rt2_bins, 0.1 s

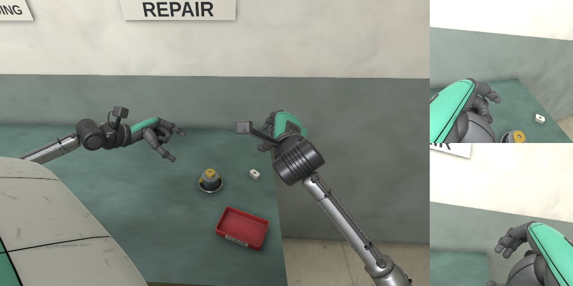R 551 -239 262, 52 29 -80, 83 -38 40, 41, tips 15 19 124, 24 75 125, 6 75 125, -10 40 66, -21 39 59. L 594 -4 185, -4 -77 -64, -99 11 -7, 55, tips 15 1 124, 16 -95 126, 6 -43 74, -10 -40 66, -21 -39 60. Base. Camera 41 -168 687, 75 8 -66, 8 -100 -2

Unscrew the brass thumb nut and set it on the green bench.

0 132 138 121 120 137 135 141 128 128 128 128 128 128 128 128 128 128 128 128 128 128 128 135 128 117 132 129 115 110 128 128 128 128 128 128 128 128 128 128 128 128 128 128 128 128 128 128
